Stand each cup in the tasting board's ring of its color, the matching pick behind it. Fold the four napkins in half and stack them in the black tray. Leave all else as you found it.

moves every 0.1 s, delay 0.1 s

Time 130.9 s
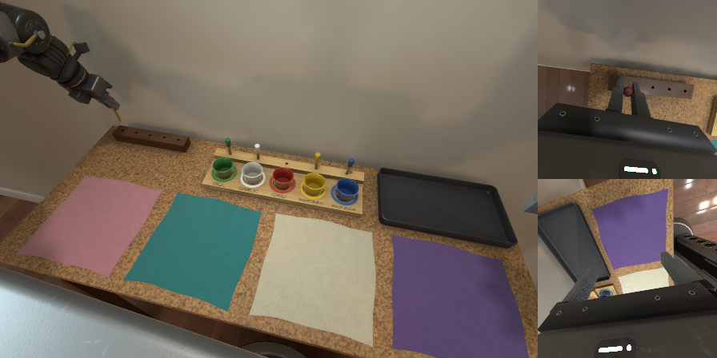C551 R601592291500600500473500404110e641508246 L383618415513590541595500469014e375545325 E516551

L541480480e492488491
L543485481499501500500
L545489484499502500500
L547494486499503499500
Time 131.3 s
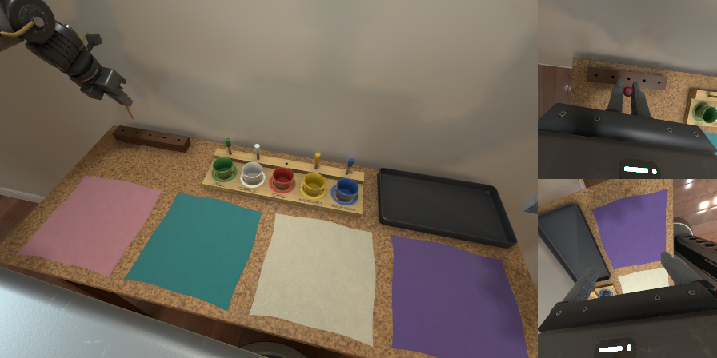C551 R601592291500600500473500404110e641508247 L401609407513590541595501468014e371541321 E516551

L548498488500504499500
L549500488500505500500
L548500489500505500500e515495512
L549500489499504500500e517494513
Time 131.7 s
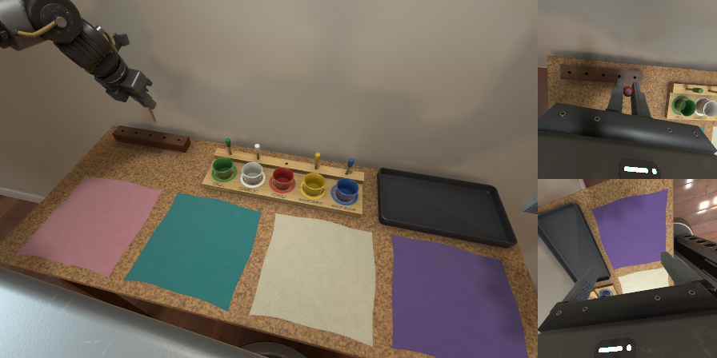C551 R601592291500600500473500404110e641508247 L420607401515590540593501464014e375540324 E516551

L548499489499504500500e519494514
L549499488500504500500e521496515
L548500488500504500500e522497515
L548500489500504499500e524496515
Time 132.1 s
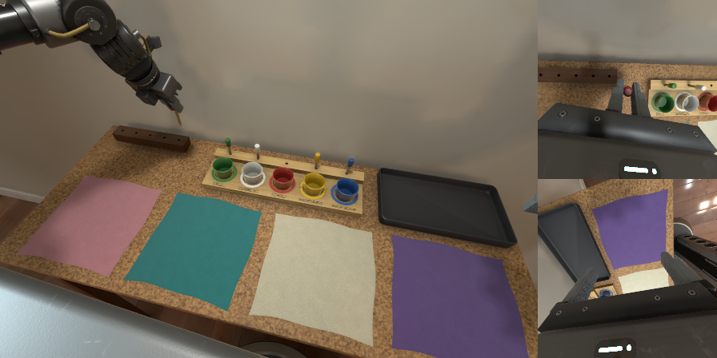C551 R601592291500600500473500404110e641508246 L439607396517591539591500458014e382538329 E516551

L548499489500505499500
L548499488500505500500
L548499488500504500500
L548500489500504500500
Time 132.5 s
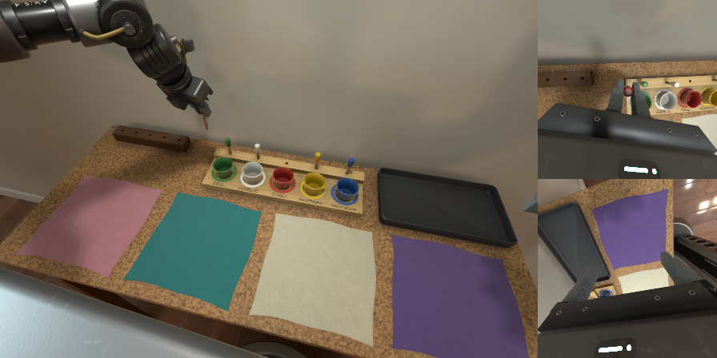C551 R601592291500600500473500404110e641508246 L457607392520590538588500453014e393536336 E516551

L548500489500504500500e535495514
L549499489500504500500e537494513
L548499489500505500500e536495511
L549499488500505500500e538497510
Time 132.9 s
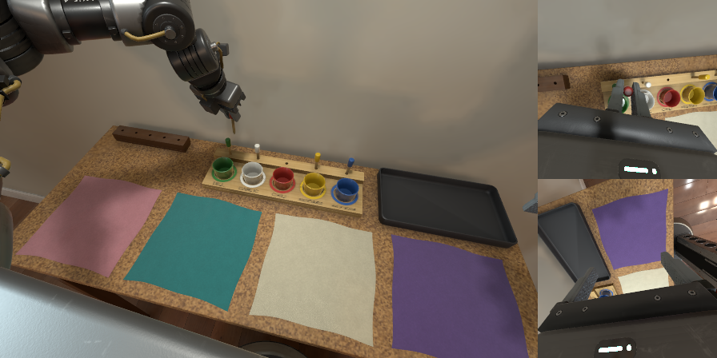C551 R601592291500600500473500404110e641508246 L478607387522591537585500448014e407535341 E516551

L548499488500504500500e540499509
L548499489500504499500e540498507
L547500489500504499500
L543504490500504500500
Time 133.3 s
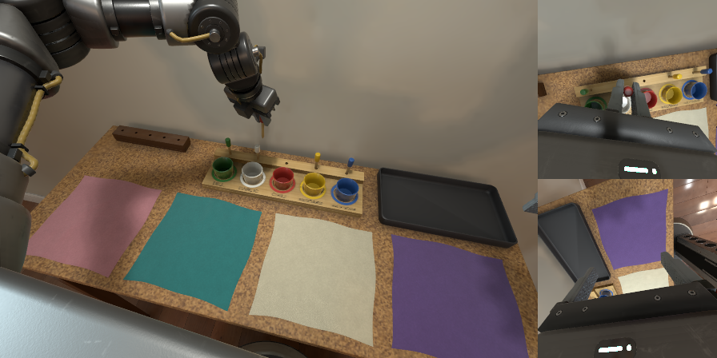C551 R601592291500600500473500404110e641508246 L498606382524591535582500443014e423533345 E516551

L536509491500503500500
L521521495
L508531498
L499536500
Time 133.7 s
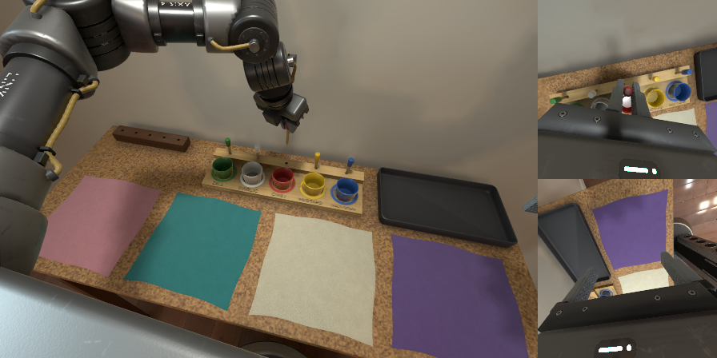C551 R601592291500600500473500404110e640508247 L513610379525591534580500439014e436536346 E516551

L498533500e500518502
L499526500
L501517499
L501508499
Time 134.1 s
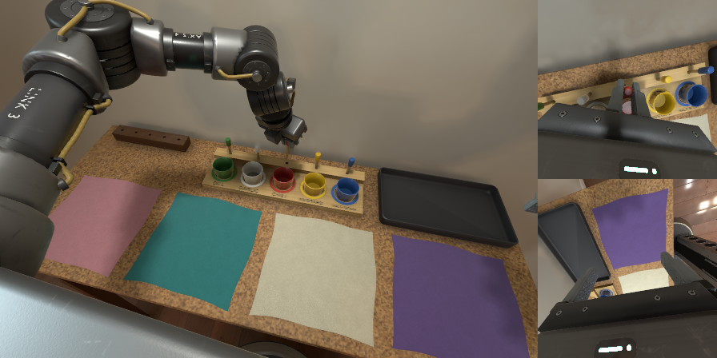C551 R601592291500600500472500404110e641508246 L513623379526591534580500440014e437544347 E516551

hold
L499500500
hold
hold
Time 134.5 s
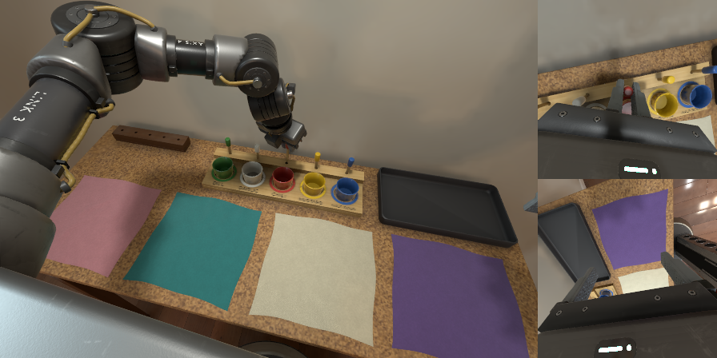C551 R601592291500600500473500404110e640508246 L513626379526591534580500440014e437545347 E516551

L500501500
L500502500
L499505500
L499507500
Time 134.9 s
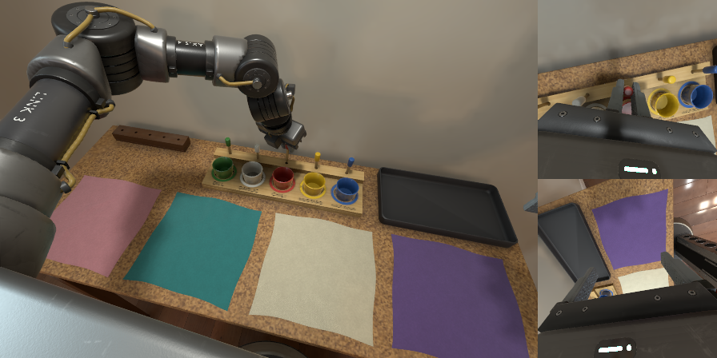C551 R601592291500600500473500404110e640508246 L513626379526591534580500439014e437546347 E516551

L499508500
L500508500
L500509500
L500509500
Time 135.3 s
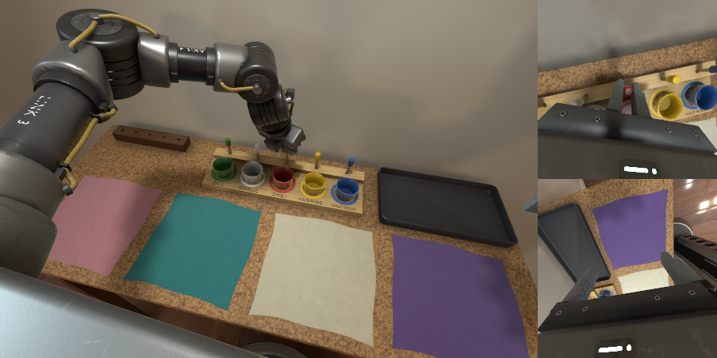C551 R601592291500600500473500404110e641508246 L513629379526591534580500440014e437548348 E516551

L500507500
L500505500
hold
hold
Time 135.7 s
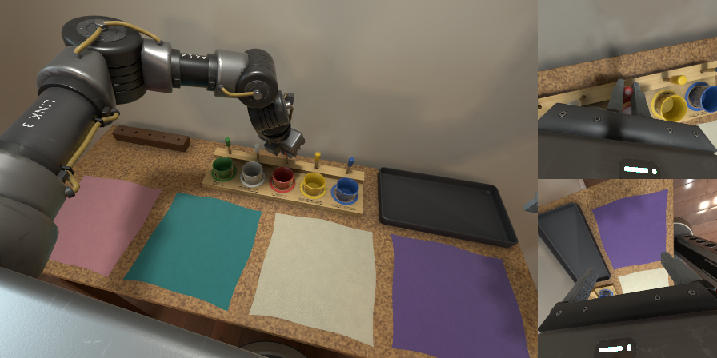C551 R601592291500600500473500404110e641508246 L513632379526591534580500440014e437550348 E516551

hold
hold
L500500500500500500517
hold
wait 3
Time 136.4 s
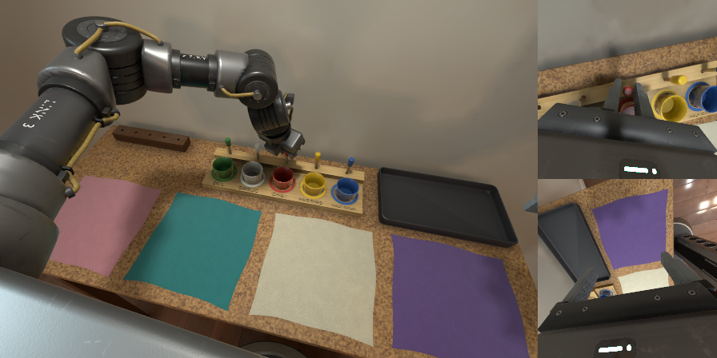C551 R601592291500600500473500404110e641508246 L513632379526591534580500440029e437550348 E516551

hold
hold
hold
R498502500500503500500 L500499499
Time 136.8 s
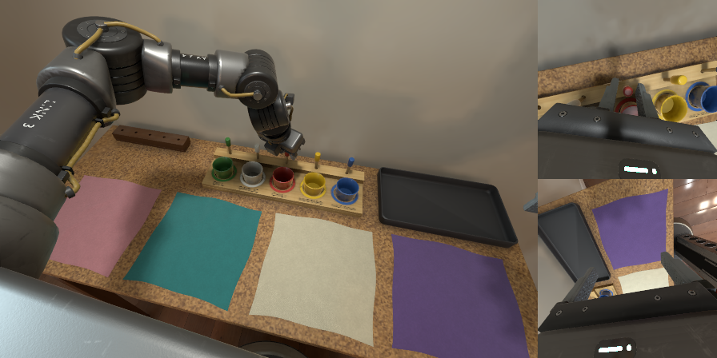C551 R601592291500600500473500404110e641508246 L513632379526591534580500440031e437550348 E516551

R495504500500508500496 L500497499
R492506501500513500500 L500492500
R490508501500517500493 L499488501
R489509501500519500500 L499484500
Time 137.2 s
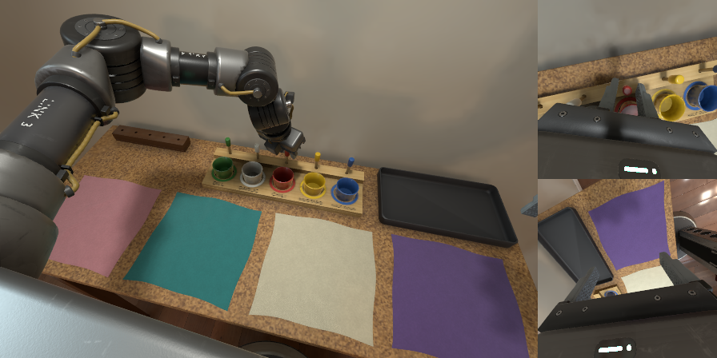C551 R599594292500600500460500408103e640508248 L513630379526591534580500439031e437549348 E516551

R489509501500520500500 L500483500
R489509501500519500500 L500483500
R489510501501519500495 L500484500
R489510501501519501500e495500511 L499484498500501501500
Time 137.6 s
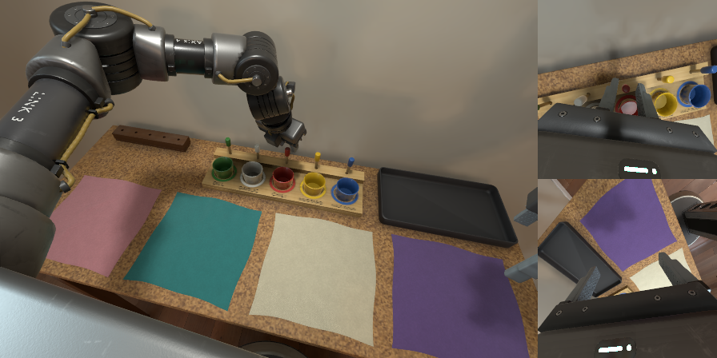C551 R595597292501600500439500420103e639510253 L513625379526590534580500439031e437545347 E516551

R488509501500520501500e495500511 L499486495499502501503
R489509501500520500500e494501513 L499489489499505502500
R488510501500519500495e494503513 L497494484498507503505
R489509501500519500500 L497496480497509503500
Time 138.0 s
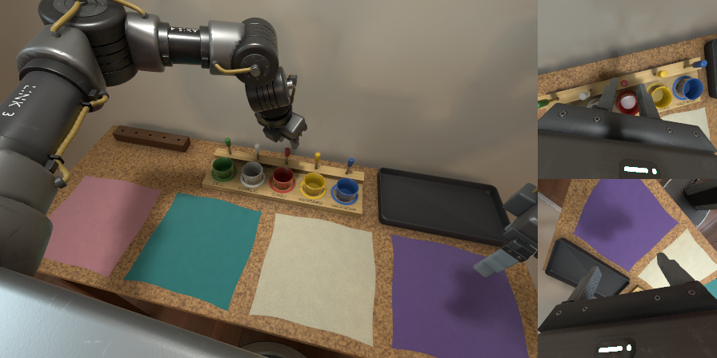C551 R590602293500600500418500443093e636510258 L512619376526591532577501436036e436542347 E516551

R489509501500520500497 L496497478496510503500e497492499
R489509501500520500500 L497497477496510504500e498491499
R488510501500519501500 L497498476497510504505e499492499
R489510501500519501500 L496499476497510504500
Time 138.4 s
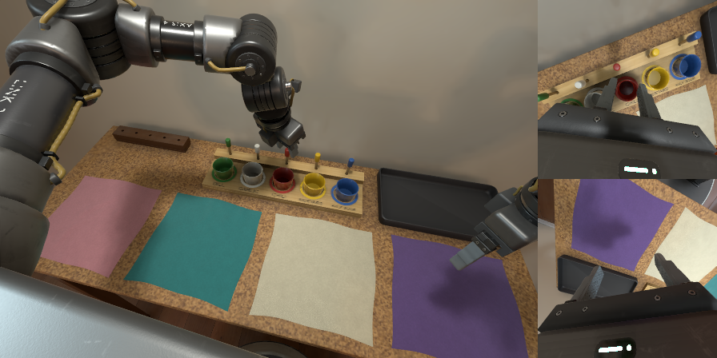C551 R586606293500600500405500468090e634512263 L511618367525594524567501426041e435539347 E516551

R489509501501519500495 L496498477496510504503
R489509501501519500500 L497498477496511504500
R488509501500519500497 L496499477497511504500
R489509501500520500500 L497502477498511503500
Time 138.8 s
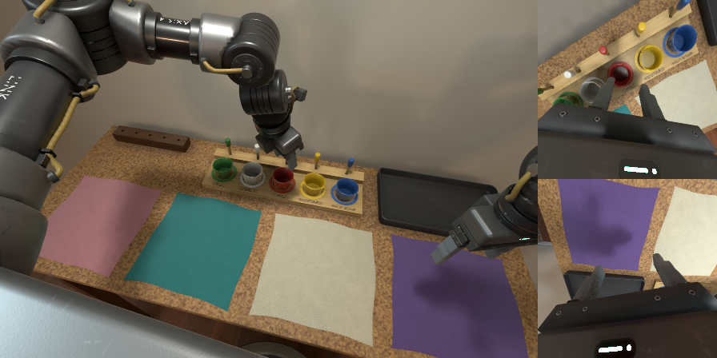C551 R581610293500600500400500494082e631513269 L509617358523596516555501417044e435537346 E516551

R489509502500520500500 L498504478498510503500
R489510501500519500500 L498506479498510504500
R489510501500519500495e490502513 L498507479499510504500
R489510501500519500500 L498508479499511504500
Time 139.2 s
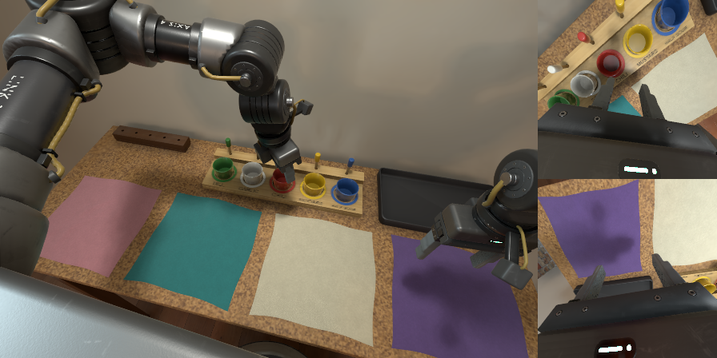C551 R577614294500600500402500522077e628516274 L508619349520597511543502410044e436536346 E516551

R489509501500520500497 L498507479499511504503
R488509501500520500500 L498507479499511504500e508498500
R489509501500519500497 L498507479499510504500
R489509501500519500500 L497507479499510504500
